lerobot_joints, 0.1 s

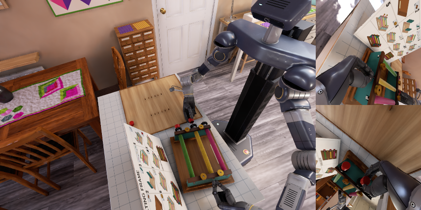R joints 63 31 -78 117 62 -71 139, 445 -26 949, 33 94 0, 16 -6 -98, 21, tips 15 29 124, 24 66 126, 6 64 125, -10 42 56, -22 42 51. L joints 55 67 -67 40 121 -89 27, 561 310 947, -23 -97 -9, -76 12 64, 0, tips 16 -44 123, 24 -52 126, 5 -49 125, -10 -41 60, -21 -40 55. Torso joints 538. Base. Camera 805 379 1715, -25 -60 -76, -87 49 -10
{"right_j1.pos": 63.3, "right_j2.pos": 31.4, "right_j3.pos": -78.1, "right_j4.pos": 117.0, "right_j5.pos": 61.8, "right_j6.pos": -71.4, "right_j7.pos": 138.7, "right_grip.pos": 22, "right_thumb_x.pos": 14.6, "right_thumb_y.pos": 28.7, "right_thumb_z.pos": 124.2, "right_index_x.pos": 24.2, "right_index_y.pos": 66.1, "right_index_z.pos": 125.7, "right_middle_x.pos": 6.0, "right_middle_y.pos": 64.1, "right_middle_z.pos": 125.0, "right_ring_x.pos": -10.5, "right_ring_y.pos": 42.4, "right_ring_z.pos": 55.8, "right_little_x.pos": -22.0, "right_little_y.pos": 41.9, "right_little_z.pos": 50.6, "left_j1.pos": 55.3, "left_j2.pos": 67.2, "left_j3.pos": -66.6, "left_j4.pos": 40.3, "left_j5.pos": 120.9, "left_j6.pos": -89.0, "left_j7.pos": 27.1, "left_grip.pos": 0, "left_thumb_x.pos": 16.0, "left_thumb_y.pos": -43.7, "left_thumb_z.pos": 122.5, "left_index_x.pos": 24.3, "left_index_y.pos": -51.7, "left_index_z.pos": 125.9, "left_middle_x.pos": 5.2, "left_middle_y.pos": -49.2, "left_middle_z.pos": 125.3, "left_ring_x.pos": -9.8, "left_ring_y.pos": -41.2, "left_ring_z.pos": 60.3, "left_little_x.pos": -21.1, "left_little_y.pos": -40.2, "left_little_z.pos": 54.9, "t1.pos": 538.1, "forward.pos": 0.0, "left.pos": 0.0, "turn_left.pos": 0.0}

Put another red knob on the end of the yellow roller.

{"right_j1.pos": 63.7, "right_j2.pos": 30.7, "right_j3.pos": -78.8, "right_j4.pos": 117.3, "right_j5.pos": 60.7, "right_j6.pos": -71.2, "right_j7.pos": 139.2, "right_grip.pos": 6, "right_thumb_x.pos": 16.7, "right_thumb_y.pos": 46.9, "right_thumb_z.pos": 119.0, "right_index_x.pos": 22.5, "right_index_y.pos": 55.2, "right_index_z.pos": 122.7, "right_middle_x.pos": 5.7, "right_middle_y.pos": 56.5, "right_middle_z.pos": 122.1, "right_ring_x.pos": -10.2, "right_ring_y.pos": 42.4, "right_ring_z.pos": 56.1, "right_little_x.pos": -21.4, "right_little_y.pos": 41.4, "right_little_z.pos": 50.9, "left_j1.pos": 55.4, "left_j2.pos": 67.0, "left_j3.pos": -66.6, "left_j4.pos": 41.0, "left_j5.pos": 120.8, "left_j6.pos": -88.7, "left_j7.pos": 27.5, "left_grip.pos": 0, "left_thumb_x.pos": 16.0, "left_thumb_y.pos": -44.5, "left_thumb_z.pos": 122.2, "left_index_x.pos": 24.1, "left_index_y.pos": -50.0, "left_index_z.pos": 125.1, "left_middle_x.pos": 5.2, "left_middle_y.pos": -47.5, "left_middle_z.pos": 124.4, "left_ring_x.pos": -10.2, "left_ring_y.pos": -41.5, "left_ring_z.pos": 59.8, "left_little_x.pos": -21.0, "left_little_y.pos": -40.2, "left_little_z.pos": 54.6, "t1.pos": 538.1, "forward.pos": -0.1, "left.pos": -0.1, "turn_left.pos": 0.0}
